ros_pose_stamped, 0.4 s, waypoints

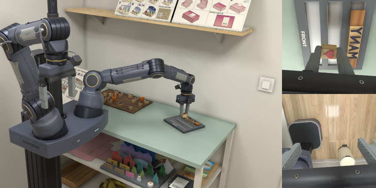R 388 -402 500, 0 0 -100, 0 -100 0, 110. L 433 619 84, 0 0 -100, 52 85 0, 29. Base. Camera 1079 -1089 892, -46 81 -36, 86 51 5
right_pose: {position: {x: 0.3880, y: -0.4021, z: 0.5005}, orientation: {x: -1.000, y: 0.000, z: 0.001, w: 0.000}}
right_gripper: {position: 0.1100}
left_pose: {position: {x: 0.4329, y: 0.6190, z: 0.0845}, orientation: {x: -0.270, y: -0.963, z: 0.002, w: 0.001}}
left_gripper: {position: 0.0289}
base: {forward: 0.0000, left: 0.0000, turn_left: 0.000}

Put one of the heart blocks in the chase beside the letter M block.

right_pose: {position: {x: 0.3878, y: -0.4019, z: 0.5006}, orientation: {x: -1.000, y: 0.000, z: 0.001, w: 0.000}}
left_pose: {position: {x: 0.4955, y: 0.6014, z: 0.0686}, orientation: {x: -0.231, y: -0.973, z: 0.002, w: -0.001}}
left_gripper: {position: 0.0211}
base: {forward: 0.0001, left: 0.0000, turn_left: 0.000}
